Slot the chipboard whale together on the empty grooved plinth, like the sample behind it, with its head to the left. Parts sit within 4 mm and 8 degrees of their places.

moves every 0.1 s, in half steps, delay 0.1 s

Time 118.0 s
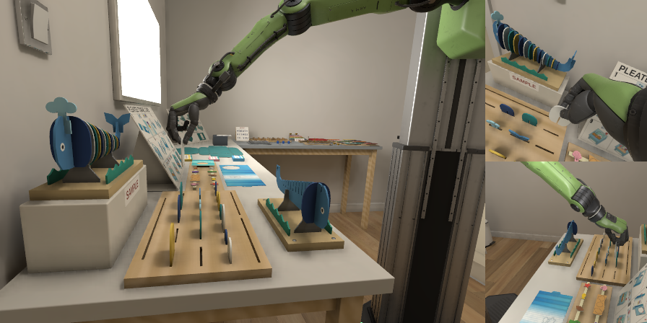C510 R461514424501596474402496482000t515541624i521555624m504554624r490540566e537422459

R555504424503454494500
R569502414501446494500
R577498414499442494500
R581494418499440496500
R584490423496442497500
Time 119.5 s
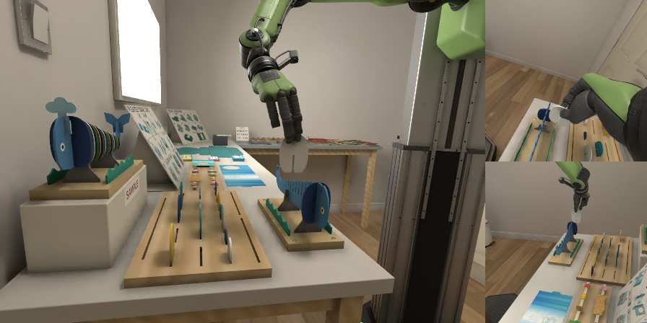C510 R527505373530595498508495400000t515541624i521555624m504554624r490540566e533408440

R530490491498486500500
R515494496500492500500
R507496497
hold
R502498500498500500500
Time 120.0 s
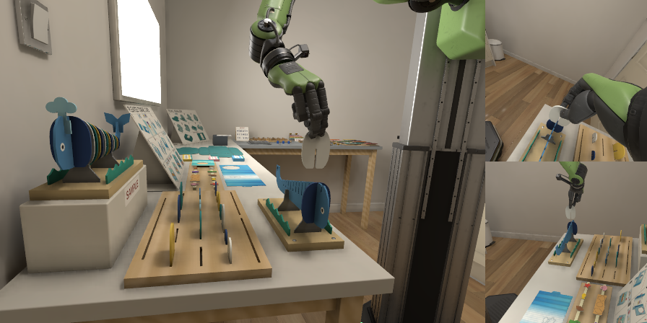C510 R534502370530595501521494402000t515541624i521555624m504554624r490540566e533405437

hold
hold
R500500500
hold
hold
hold
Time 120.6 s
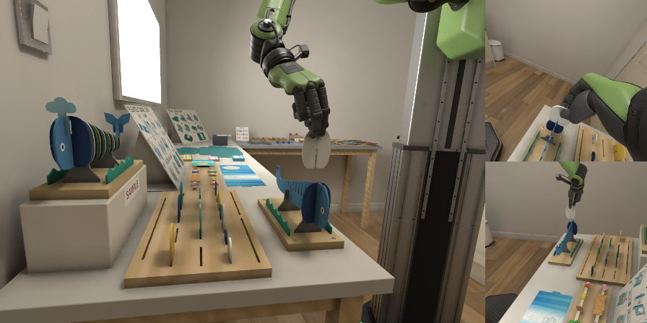C510 R534502370530595500521493403000t515541624i521555624m504554624r490540566e533406437

R500502500
R500514500e500510498
R500530500e500528498
R500544500e500540498
R500554498e500546500
R500556498e500546500
